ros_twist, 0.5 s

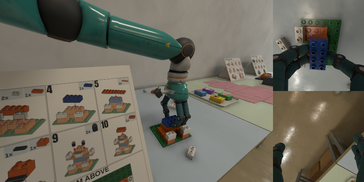R 352 -443 249, 0 0 -100, 14 99 0, 126, tips 0 -75 146, 12 74 147, -12 74 147. L 501 13 64, -5 -3 -100, 75 66 -6, 31, tips 0 24 144, 12 -24 146, -12 -24 146. Base. Head 22 22. Camera 194 34 293, 86 34 -38, 37 -93 0

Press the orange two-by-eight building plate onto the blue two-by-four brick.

right_twist: {linear: {x: 0.000, y: 0.000, z: 0.000}, angular: {x: 0.00, y: 0.00, z: 0.00}}
right_gripper: {position: 0.126}
right_thumb: {thumb_x: 0.000, thumb_y: 0.000, thumb_z: 0.000}
right_index: {index_x: 0.000, index_y: 0.000, index_z: 0.000}
right_middle: {middle_x: 0.000, middle_y: 0.000, middle_z: 0.000}
left_twist: {linear: {x: 0.000, y: 0.000, z: 0.020}, angular: {x: 0.00, y: 0.00, z: 0.00}}
left_gripper: {position: 0.040}
left_thumb: {thumb_x: 0.000, thumb_y: 0.007, thumb_z: 0.002}
left_index: {index_x: 0.000, index_y: -0.004, index_z: 0.000}
left_middle: {middle_x: 0.000, middle_y: -0.006, middle_z: 0.000}
cmd_vel: {linear: {x: 0.000, y: 0.000}, angular: {z: 0.000}}
head: {pan: 0.00, tilt: 0.00}
